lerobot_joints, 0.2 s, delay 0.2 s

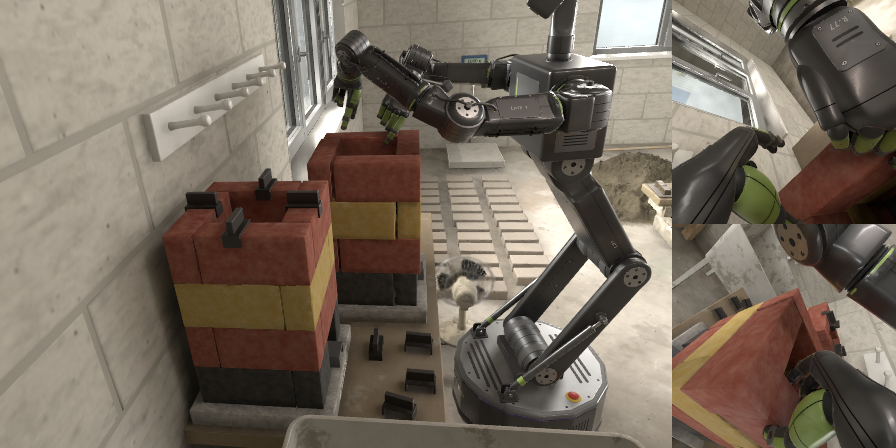R joints 93 15 -74 98 69 -69 -3, 498 86 423, 45 -7 -89, 19 98 1, 32, tips 16 15 125, 15 79 125, 6 45 63, -10 43 56, -22 42 51. L joints 90 12 -44 51 87 -96 -67, 604 59 471, 26 -5 -96, 19 98 0, 96, tips 15 12 123, 23 -106 124, 6 -106 125, -10 -40 66, -21 -39 60. Torso joints 460. Base. Camera 659 1381 813, 0 -90 -44, -100 4 -7
{"right_j1.pos": 93.5, "right_j2.pos": 15.1, "right_j3.pos": -74.4, "right_j4.pos": 98.1, "right_j5.pos": 68.9, "right_j6.pos": -68.6, "right_j7.pos": -2.7, "right_grip.pos": 33, "right_thumb_x.pos": 15.9, "right_thumb_y.pos": 15.1, "right_thumb_z.pos": 124.6, "right_index_x.pos": 15.2, "right_index_y.pos": 78.6, "right_index_z.pos": 125.2, "right_middle_x.pos": 6.2, "right_middle_y.pos": 45.1, "right_middle_z.pos": 62.5, "right_ring_x.pos": -10.3, "right_ring_y.pos": 43.0, "right_ring_z.pos": 55.7, "right_little_x.pos": -21.8, "right_little_y.pos": 41.7, "right_little_z.pos": 50.9, "left_j1.pos": 90.0, "left_j2.pos": 11.7, "left_j3.pos": -43.7, "left_j4.pos": 50.5, "left_j5.pos": 86.8, "left_j6.pos": -96.3, "left_j7.pos": -66.9, "left_grip.pos": 100, "left_thumb_x.pos": 14.9, "left_thumb_y.pos": 12.3, "left_thumb_z.pos": 122.9, "left_index_x.pos": 23.5, "left_index_y.pos": -105.9, "left_index_z.pos": 124.1, "left_middle_x.pos": 6.2, "left_middle_y.pos": -106.2, "left_middle_z.pos": 125.4, "left_ring_x.pos": -9.8, "left_ring_y.pos": -40.4, "left_ring_z.pos": 65.7, "left_little_x.pos": -21.4, "left_little_y.pos": -39.2, "left_little_z.pos": 59.8, "t1.pos": 459.5, "forward.pos": 0.0, "left.pos": 0.0, "turn_left.pos": 0.0}

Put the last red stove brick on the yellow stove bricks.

{"right_j1.pos": 93.4, "right_j2.pos": 15.2, "right_j3.pos": -74.4, "right_j4.pos": 98.2, "right_j5.pos": 68.8, "right_j6.pos": -68.6, "right_j7.pos": -2.3, "right_grip.pos": 36, "right_thumb_x.pos": 15.7, "right_thumb_y.pos": 11.8, "right_thumb_z.pos": 124.6, "right_index_x.pos": 15.3, "right_index_y.pos": 81.5, "right_index_z.pos": 125.3, "right_middle_x.pos": 6.3, "right_middle_y.pos": 44.3, "right_middle_z.pos": 63.0, "right_ring_x.pos": -10.1, "right_ring_y.pos": 42.5, "right_ring_z.pos": 55.7, "right_little_x.pos": -21.4, "right_little_y.pos": 41.6, "right_little_z.pos": 50.9, "left_j1.pos": 90.0, "left_j2.pos": 11.6, "left_j3.pos": -43.7, "left_j4.pos": 50.4, "left_j5.pos": 86.8, "left_j6.pos": -96.3, "left_j7.pos": -66.9, "left_grip.pos": 71, "left_thumb_x.pos": 15.0, "left_thumb_y.pos": -9.0, "left_thumb_z.pos": 124.4, "left_index_x.pos": 23.4, "left_index_y.pos": -85.6, "left_index_z.pos": 125.7, "left_middle_x.pos": 6.1, "left_middle_y.pos": -89.6, "left_middle_z.pos": 125.4, "left_ring_x.pos": -9.9, "left_ring_y.pos": -40.5, "left_ring_z.pos": 65.3, "left_little_x.pos": -21.1, "left_little_y.pos": -39.3, "left_little_z.pos": 59.9, "t1.pos": 459.5, "forward.pos": 0.0, "left.pos": 0.0, "turn_left.pos": 0.0}
